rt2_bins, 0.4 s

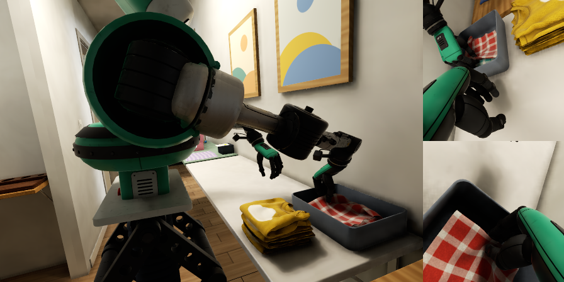R 567 15 49, 1 -22 -97, -3 97 -22, 0, tips 16 42 122, 21 58 126, 4 57 125, -13 56 122, -28 56 110. L 446 205 106, 0 0 -100, -36 93 0, 30, tips 15 -24 124, 21 -69 125, 4 -69 126, -13 -70 121, -27 -72 109. Base. Camera 12 -543 408, 26 95 -16, 96 -27 -9

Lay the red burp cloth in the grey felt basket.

0 128 129 126 152 129 128 187 128 120 130 128 134 128 128 132 128 128 131 128 128 133 128 128 128 128 128 128 128 176 128 128 128 128 128 128 128 128 128 128 128 128 128 128 128 128 128 128
